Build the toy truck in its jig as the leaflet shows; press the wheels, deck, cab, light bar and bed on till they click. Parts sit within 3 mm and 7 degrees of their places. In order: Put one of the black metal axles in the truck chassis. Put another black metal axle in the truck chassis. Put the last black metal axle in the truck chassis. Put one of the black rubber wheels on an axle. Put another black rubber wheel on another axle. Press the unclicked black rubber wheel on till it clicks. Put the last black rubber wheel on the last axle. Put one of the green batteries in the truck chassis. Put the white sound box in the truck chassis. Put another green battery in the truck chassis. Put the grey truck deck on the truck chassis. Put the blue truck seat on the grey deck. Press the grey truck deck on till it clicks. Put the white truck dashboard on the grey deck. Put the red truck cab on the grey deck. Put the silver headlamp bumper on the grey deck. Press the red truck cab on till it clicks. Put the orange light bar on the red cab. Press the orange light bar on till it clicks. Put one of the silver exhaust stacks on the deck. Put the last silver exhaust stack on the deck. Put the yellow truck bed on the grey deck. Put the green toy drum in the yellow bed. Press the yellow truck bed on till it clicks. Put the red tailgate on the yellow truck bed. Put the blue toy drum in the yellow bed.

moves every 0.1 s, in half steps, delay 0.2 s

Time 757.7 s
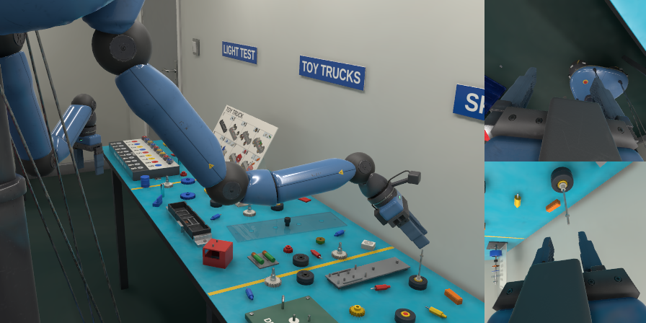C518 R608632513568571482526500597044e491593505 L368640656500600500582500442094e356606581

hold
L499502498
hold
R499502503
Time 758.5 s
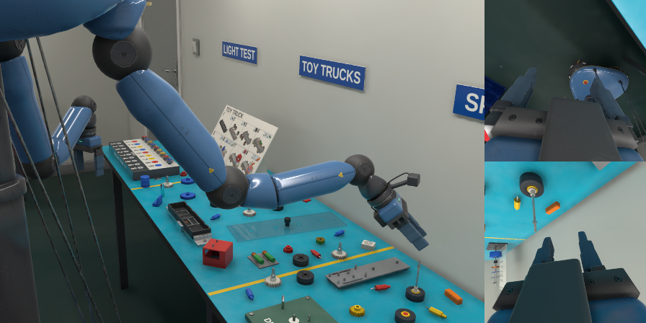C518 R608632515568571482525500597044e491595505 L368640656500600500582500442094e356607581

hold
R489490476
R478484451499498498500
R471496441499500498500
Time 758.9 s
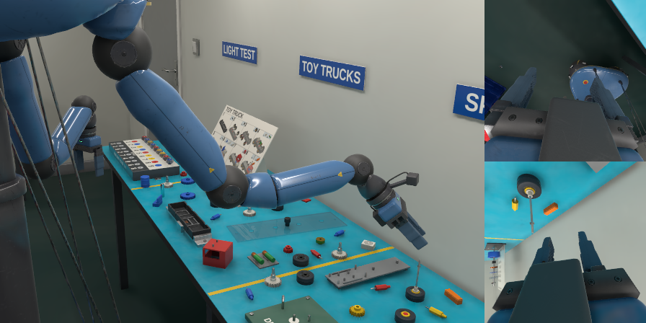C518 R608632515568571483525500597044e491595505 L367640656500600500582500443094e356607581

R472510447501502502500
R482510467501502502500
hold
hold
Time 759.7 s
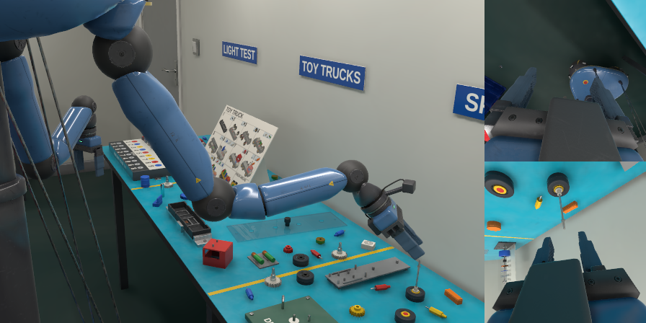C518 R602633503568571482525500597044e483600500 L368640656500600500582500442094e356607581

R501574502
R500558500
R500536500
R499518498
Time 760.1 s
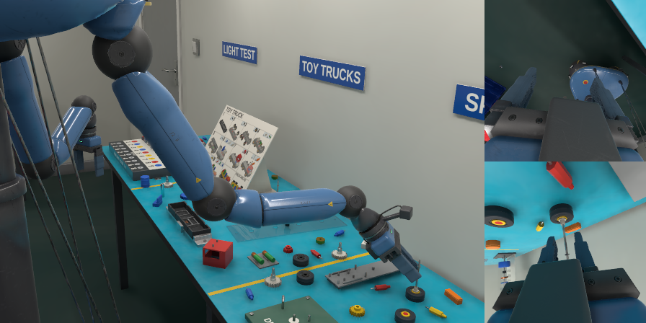C518 R602651503568571482525500597017e484600500 L368640656500600500582500442094e356607581

R497508499
hold
R500502500
R500500500500500500483
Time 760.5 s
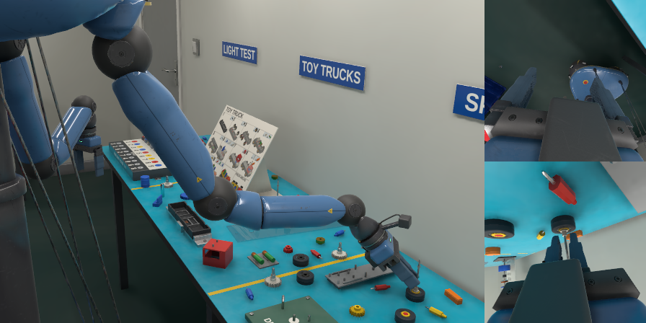C518 R602654503568571482525500597017e484599500 L367640656500600500582500442094e356607581

R500500500
hold
hold
hold
hold
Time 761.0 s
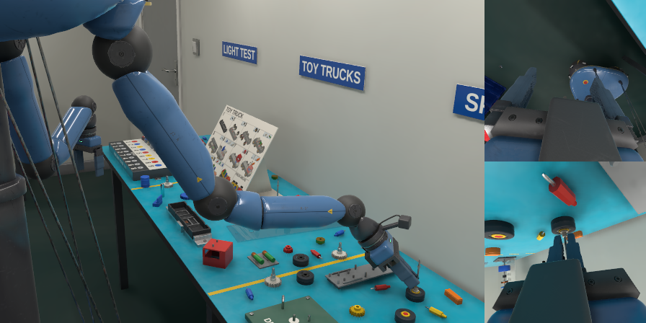C518 R602654503568571482525500597001e484599500 L367640656500600500582500442094e356607581

hold
hold
R500474500
R497448504
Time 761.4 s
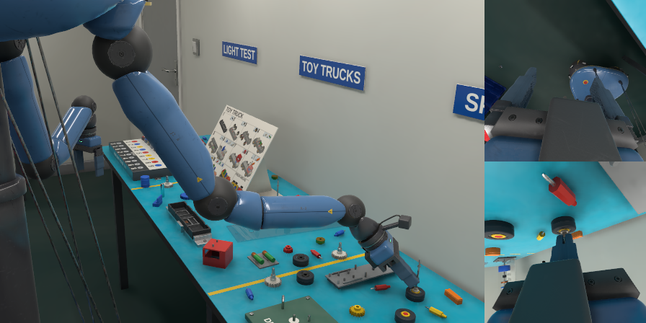C518 R602654503568571482525500597002e484599500 L368640656500600500582500442094e356607581

R492440523506506499500
R483444545515512499500
R477456567523518497500
R470470580528524497500
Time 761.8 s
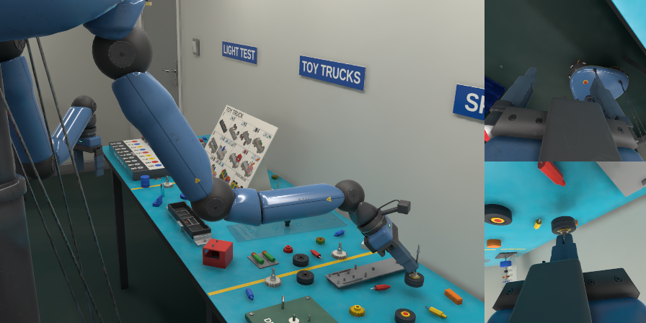C518 R601644507568571483528496596002e483600500 L368640656500600500582500442094e356607581

R464478581528524497500
R460478578528524497500
R456478575529526498500
R456478574529526498500
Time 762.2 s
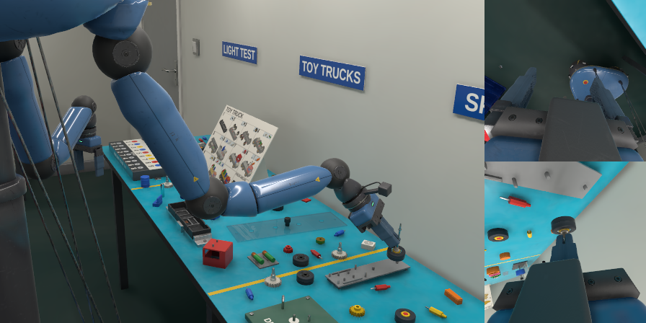C518 R593637524567573486544476587002e479601505 L368640656500600500582500442094e356607581

R454478570529524498500
R450480568529524498500
R448486573529524498500
R448492580530524500500
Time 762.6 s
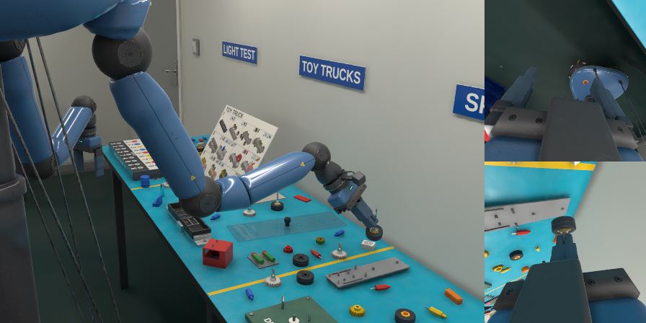C518 R583632540566574489559458569002e475602510 L368640656500600500582500442094e356607581

R443500585530524500500
R441506588530524500500
R436508589530524500500
R433506586530522502500
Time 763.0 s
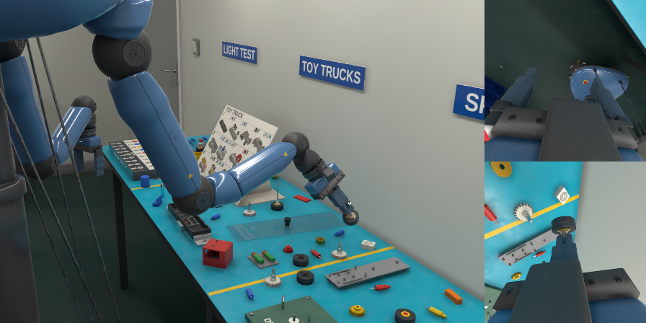C518 R571631558565576493569445546002e471603514 L367640656500600500582500442094e356607581

R428506582530522502500
R427506580529524503500
R424506575529524503500
R422506571529524503500
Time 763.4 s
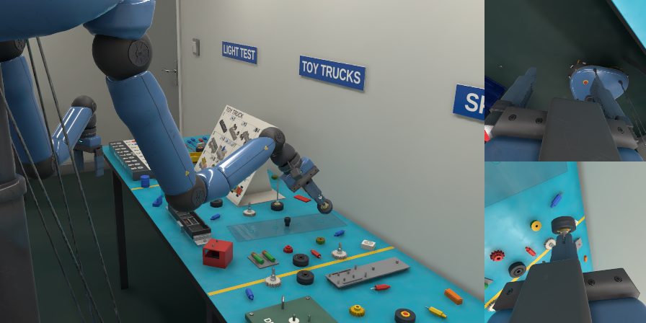C518 R555633577564577499576438520002e466603519 L368640656500600500582500442094e356607581

R418506567530524505500
R416506563530524505500
R414506560530524505500
R412504556528526505500
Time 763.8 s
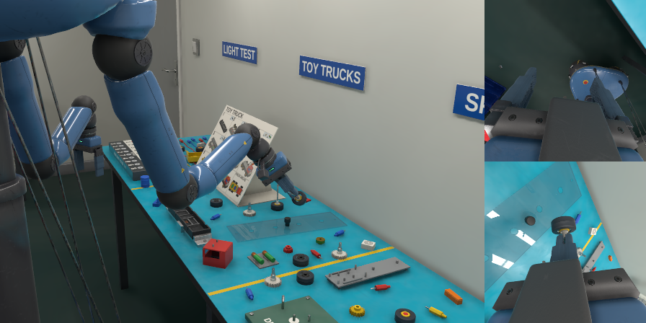C518 R537634593562578505578438491002e460603523 L368640656500600500582500442094e356607581

R409504551528526505500
R407504547528524505500
R407504543528524505500
R407506538528526505500
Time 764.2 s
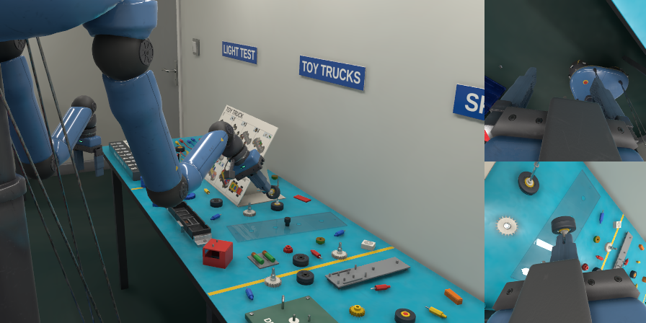C518 R515635606561579511575447460002e453604526 L367640656500600500582500442094e356607581

R405514535528526505500
R404520533529524503500
R402524530529524503500
R402528525529524503500
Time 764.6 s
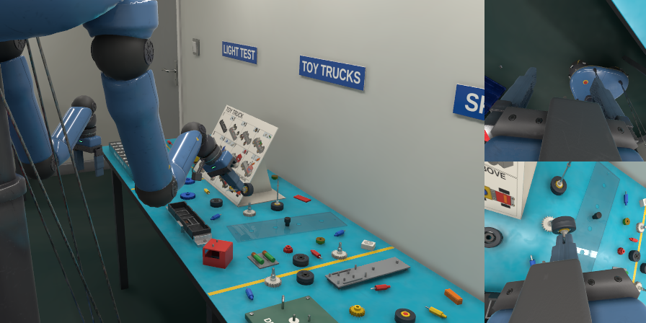C518 R496638614561578515568459439002e448604527 L367640656500600500582500442094e356607581

R402528521530522502500
R404526515531522504500
R404526511532520505500
R406526507532518505500
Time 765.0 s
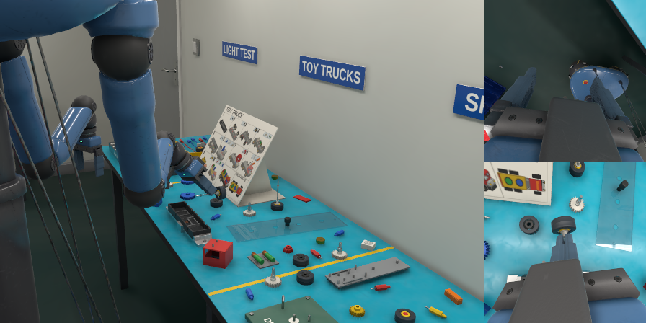C518 R472644619563574522554479419002e439604526 L367640656500600500582500442094e356607581

R420522502527516504500
R439516501521512505500
R466508500513506502500
hold
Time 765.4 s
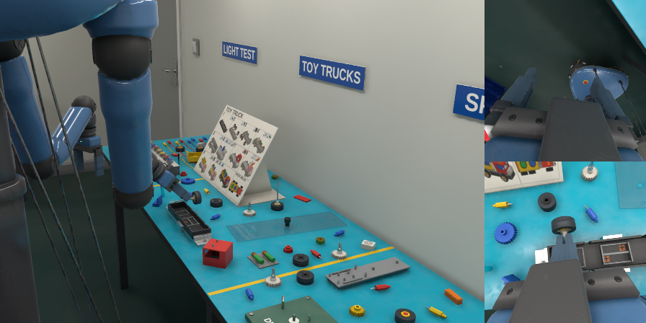C518 R455649620564571529545496411002e434605525 L367640656500600500582500442094e356607581

R500500500
hold
R500500500
R500510500500502500500
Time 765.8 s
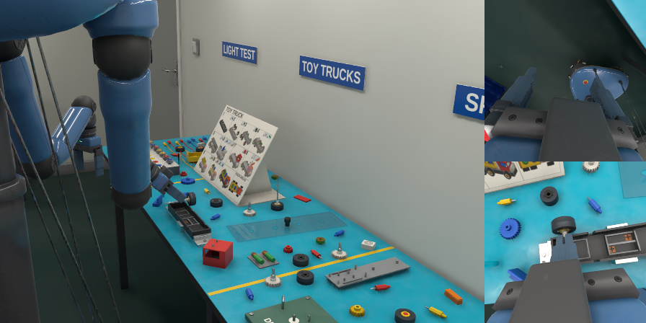C518 R452650620564570530543500410002e433605524 L368640656500600500582500442094e356607581

R501522502
R501522502
R500518500
R500516500501500502500
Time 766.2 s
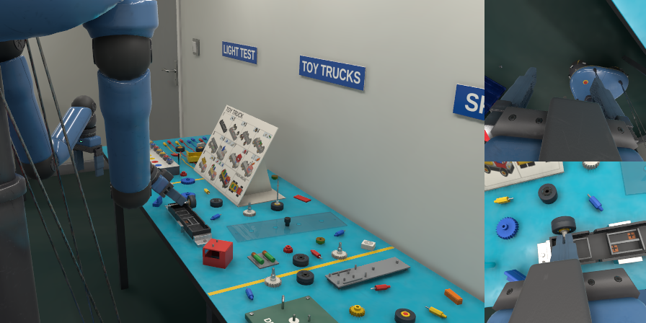C518 R453653620564570530542499409002e433604525 L367640656500600500582500442094e356607581

R499516498
hold
R500502500
hold
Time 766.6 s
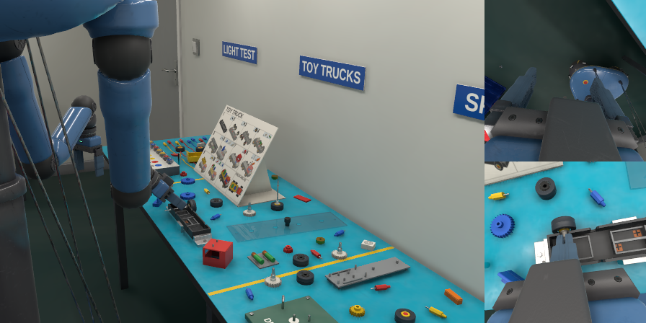C518 R452657620564571530542500409002e433604526 L367640656500600500582500442094e356607581

hold
R500500500500500500513
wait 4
R503502496
R503500496
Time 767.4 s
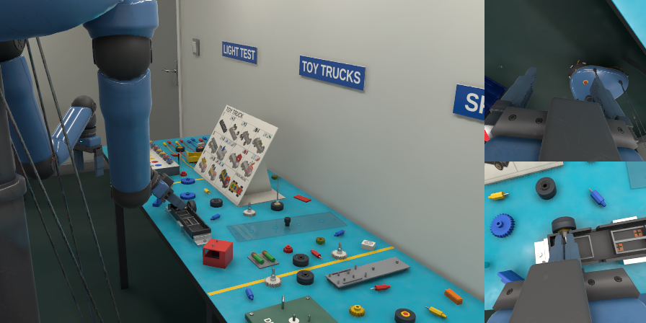C518 R452656621564571531543501410013e433604526 L367640656500600500582500443094e356607581

R503486496
R502466499
R499446503
R499432503
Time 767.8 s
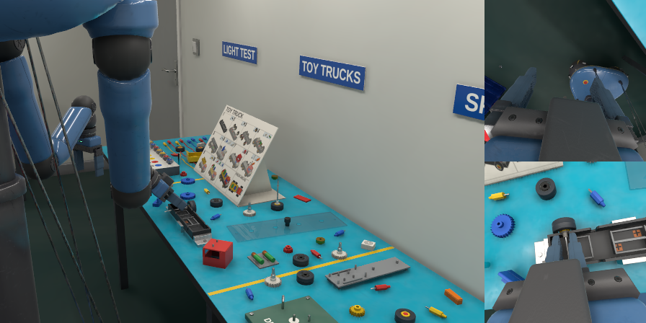C518 R453655620564571530542500409015e433604525 L367640656500600500582500442094e356607581

R501422502
R501418502499500498529
R500424500
R501438497500500500500
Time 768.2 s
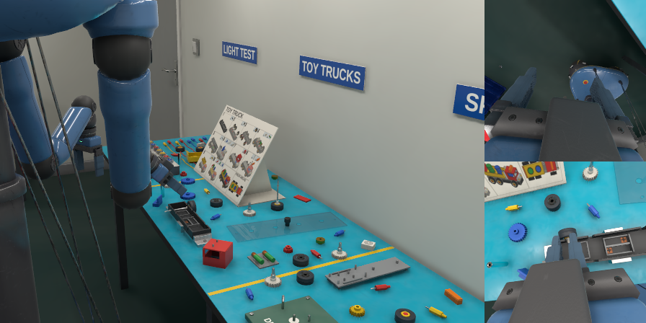C518 R453641621564571530543500410015e433604525 L367640656500600500582500442094e356607581

R501464497
hold
hold
hold
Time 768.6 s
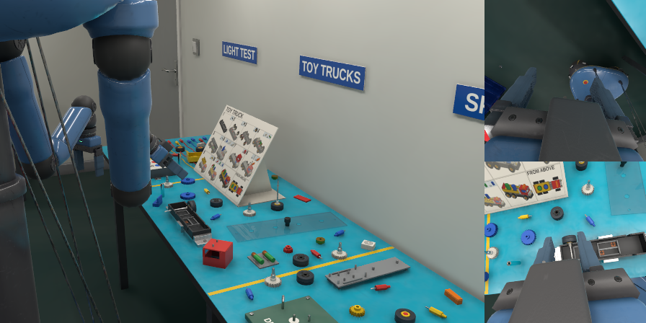C518 R453628620564571530543500410044e433604527 L367640656500600500582500442094e356607581

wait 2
B501502499
B505507497
B510514494
B516522491
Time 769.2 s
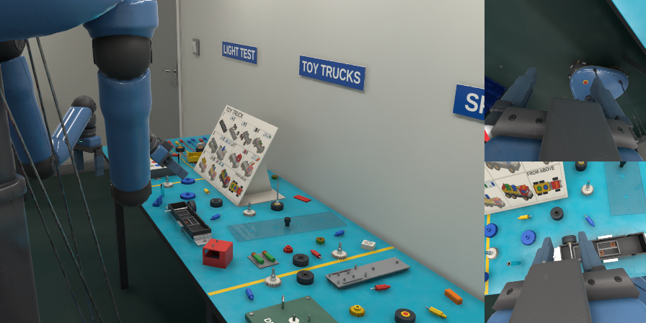C518 R453628621564571530543500410044e432604528 L368640656500600500582500442094e356607582

B521529487
B525535485
B529540483
B532544481
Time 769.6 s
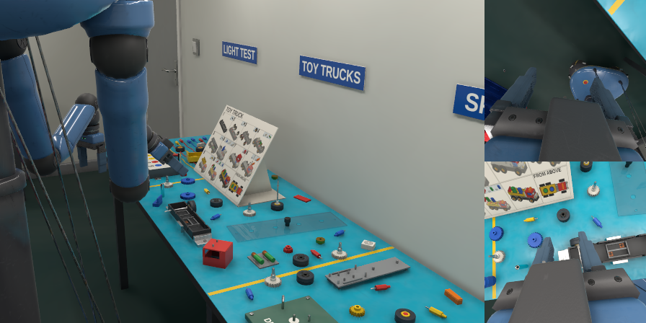C518 R452628629565571529540500408044e429604536 L368640666500600501580500440094e355607592

B535547478
B536550477
B538552477
B538552477
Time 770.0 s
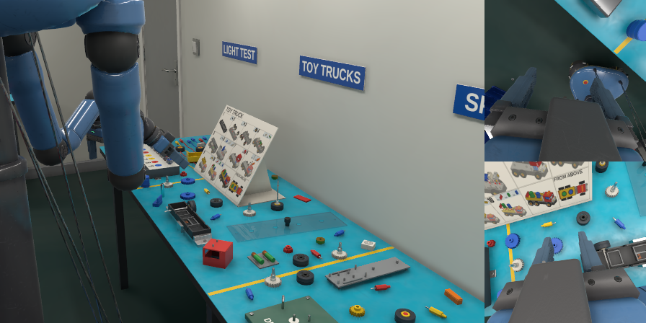C518 R452628647566571525535500406044e424604556 L370640690500600500576500436094e352607617

B538552477
B537550478
B535548479
B532544480
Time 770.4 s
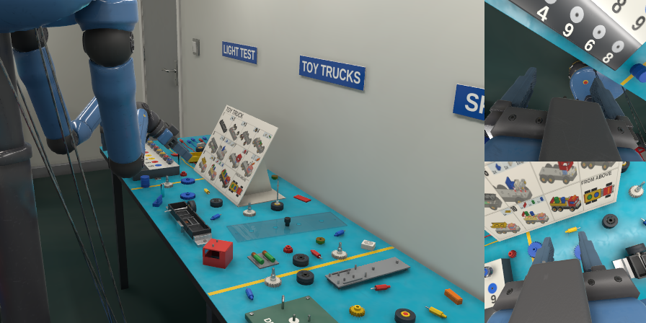C518 R453628670568571519528500404044e418604581 L374640719500600500572500430094e351607646

B529540482
B525534485
B520529487
B516522490
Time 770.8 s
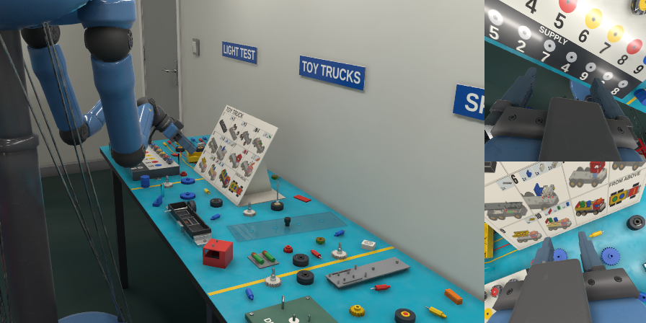C518 R455628691569571515521500402044e414604606 L380641745500600500567500425094e353607676

B511515493
B505508497
B502504498
B503508497
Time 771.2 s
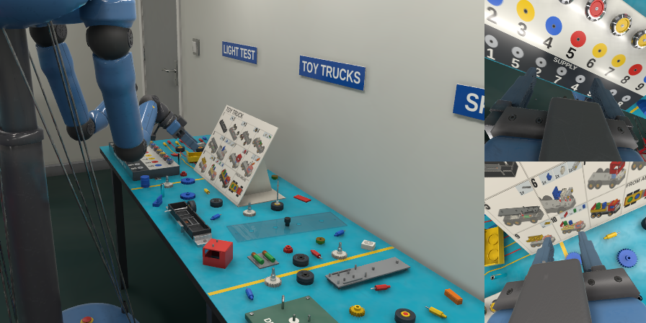C518 R457628699570571513519500402044e414604613 L383641755500600500565500424094e354607685

B506517494
B510527490
B513535487
B516543484
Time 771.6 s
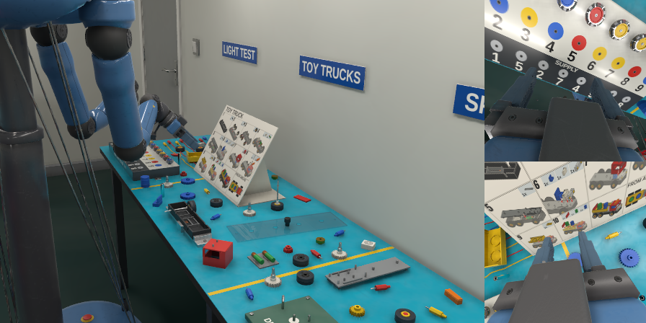C518 R457627701570571513518501402044e412604617 L384639757500600501564501423094e353607689

B519549482
B521553479
B522557478
B523560477
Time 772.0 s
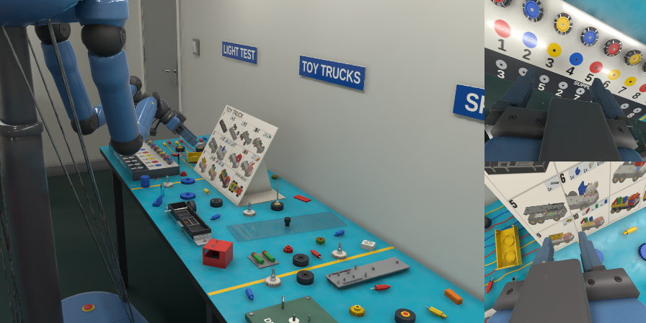C518 R454628716570571509513500401044e406604633 L384640776500600500560500420094e350607708

B524562476
B524562476
B524561476
B523559477
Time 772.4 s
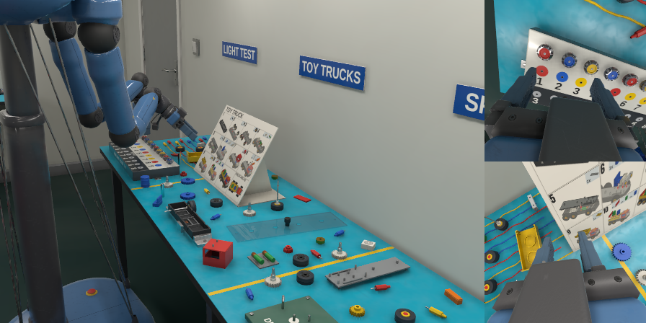C518 R453628739571571503505500400044e398604663 L388640804500600500553500415094e349607743

B521556478
B519551481
B517546483
B515540485
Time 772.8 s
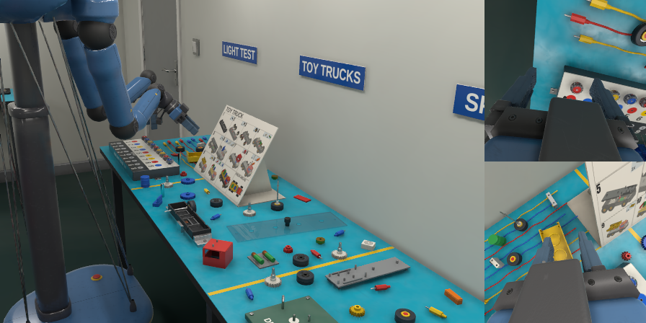C518 R453628756571571499498500400044e394604681 L392641826500600500548500412094e349607763

B512532487
B509523491
B505514494
B502506498
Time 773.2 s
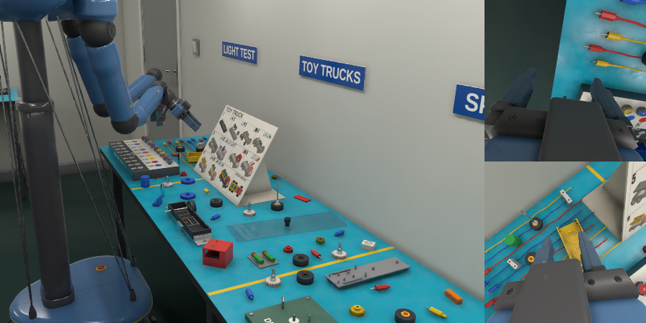C518 R454628771571571495494500400044e391604698 L396641843500600500544500410094e350607782

hold
hold
hold
hold
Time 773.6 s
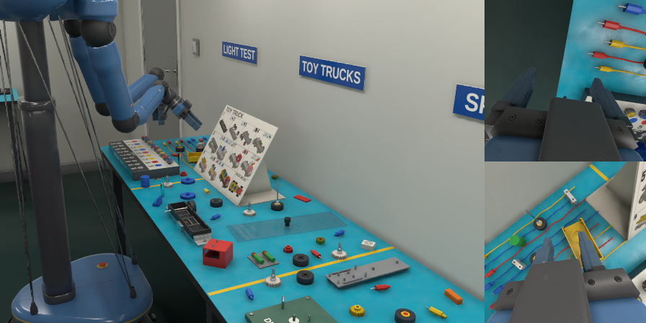C518 R454628773570571495493500400044e391604701 L397640846500600500543500410094e351607786

hold
R512512527500494500500 B500500500
R526526552499488498500
R534534568499484498500
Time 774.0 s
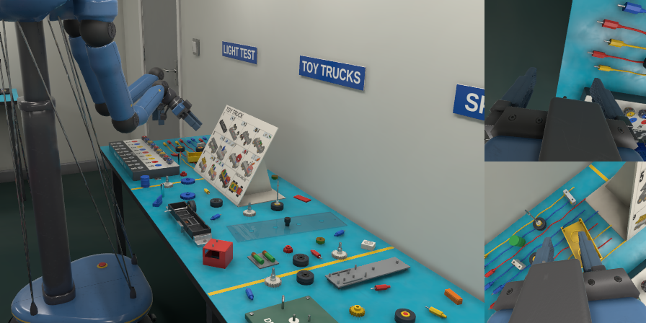C518 R454628773570571495493500400044e391604701 L398640845500600500543500410094e351607786

R538538575500482500500
R534538572501482502500
R528534560501484502500
R515520533
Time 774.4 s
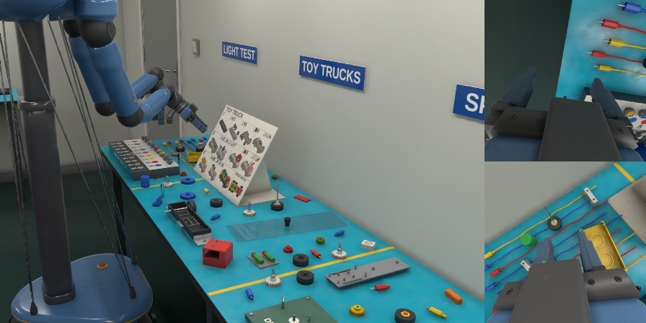C518 R461635787571570502504499400044e394599710 L397640845500600500543500410094e351607785

R503506510503496501500
hold
hold
R524518489500500500473
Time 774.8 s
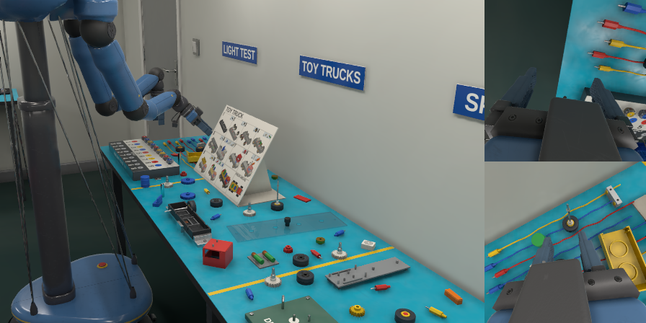C518 R465640795570571507511500401044e397595715 L398640845500600500543500410094e351607785

R547538482
R553548490
R552550499
R540540503
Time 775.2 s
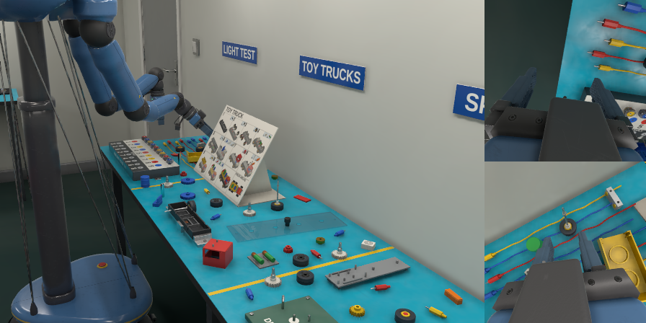C518 R470644793570571508511500401044e399595714 L397640845500600500543500410094e351607785

R524524503
R513512502
R504506500
hold
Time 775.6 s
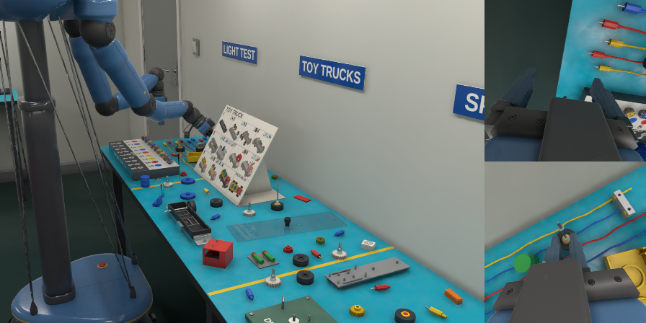C518 R479653793570571508511500401017e405590719 L398640845500600500543500410094e351607785

R500500500
R500500500500500500483
hold
hold
hold
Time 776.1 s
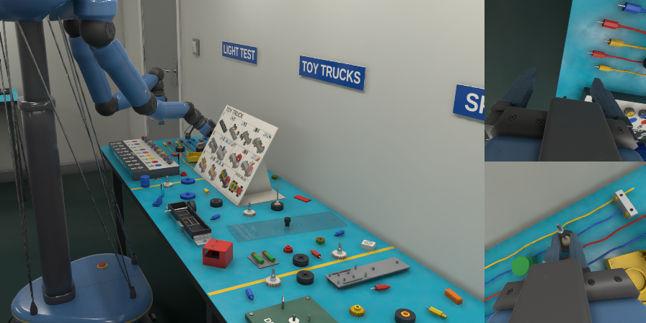C518 R480654793570571508511500401017e405590719 L398640845500600500543500410094e351607785

hold
hold
hold
hold
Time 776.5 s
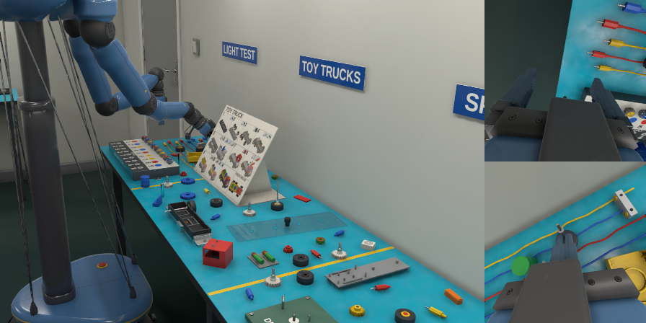C518 R480654793570571508511500401002e405590719 L397640845500600500543500410094e351607785

R500458500
R495420496502500504500
R473420480507500517500
R452436465510500527500
R436444457511494533500
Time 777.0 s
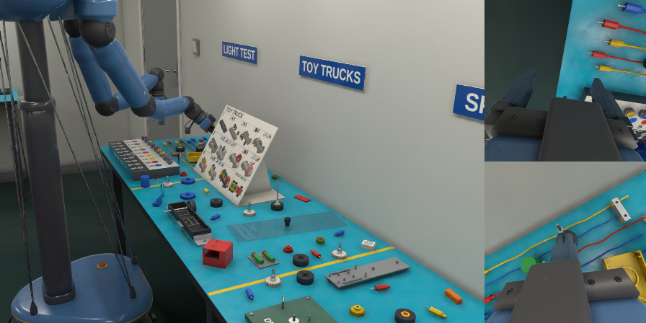C518 R479643793568573509511502401002e403595714 L398640845500600500543500410094e351607785

R430448454512490535500
R436466436509496534500
R448484416507506535500
R453494403505510536500
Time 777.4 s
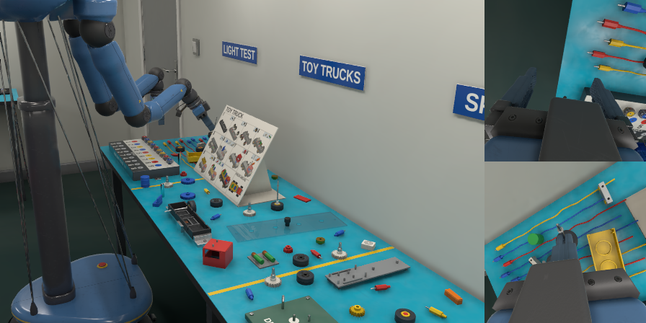C518 R466631784551584518514513402002e400600705 L397640845500600500543500410094e351607785

R451496399504512537500
R446492400501510536500
R445488402502510533500
R471488407506516528500
